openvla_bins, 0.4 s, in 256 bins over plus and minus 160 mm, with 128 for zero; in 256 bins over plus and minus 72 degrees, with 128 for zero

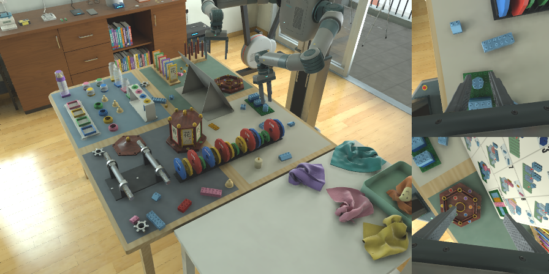R 63 -502 2183, 1 77 64, -100 -4 6, 112. L 358 -214 2068, 16 91 39, -87 32 -38, 40. Base. Camera 2024, 0 -77 -64

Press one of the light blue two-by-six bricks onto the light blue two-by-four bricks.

129 128 127 128 128 128 222 125 178 80 148 110 131 224 128 128 128
